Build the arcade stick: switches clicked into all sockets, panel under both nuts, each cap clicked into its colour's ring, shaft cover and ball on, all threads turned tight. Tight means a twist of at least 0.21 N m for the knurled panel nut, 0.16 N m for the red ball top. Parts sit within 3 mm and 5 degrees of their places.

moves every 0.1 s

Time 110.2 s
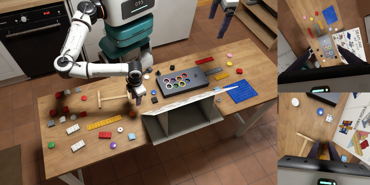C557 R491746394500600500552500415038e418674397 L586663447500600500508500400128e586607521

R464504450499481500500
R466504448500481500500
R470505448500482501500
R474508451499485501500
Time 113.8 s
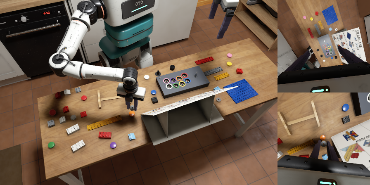C557 R490743387500600499598500482027e414671397 L586663447500600500508500400128e586607521

R534498549501474500500
R534498549501474500500e535500494
R534498549500474500500
R535498549500474500500
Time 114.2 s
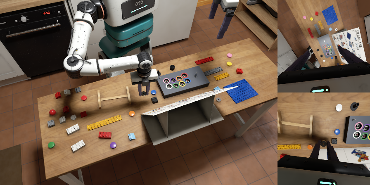C557 R505742409500600499598500522027e429672395 L586663447500600500508500400128e586607521

R535498548501474500500
R534498548501474500500
R533498548500474500500
R532500546500476500500
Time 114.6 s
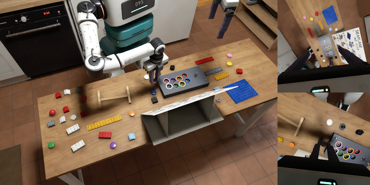C557 R520741430499600499581501559027e451673397 L586663447500600500508500400128e586607521

R529504541501479499500
R520509528501485499500
R511512516500491499500
R505509507500495499500
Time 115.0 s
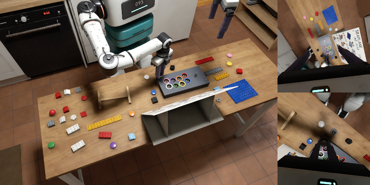C557 R528745441500600499567500574027e464675401 L586663447500600500508500400128e586607521

hold
hold
hold
R500502499
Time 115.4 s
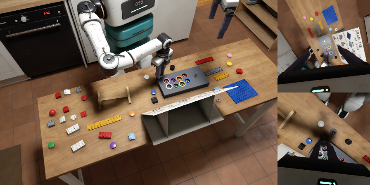C557 R528746441501600499567500574027e464676402 L586663447500600500508500400128e586607521

R500505498
R499507499
R499507500
R500506500
